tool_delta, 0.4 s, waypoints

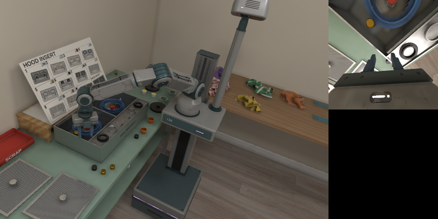R -257 848 945, 0 100 0, 90 0 44, 44. Base. Camera 1834, 9 56 83, 99 -16 0

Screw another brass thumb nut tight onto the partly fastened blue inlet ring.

R430525499499499420500 B500500500
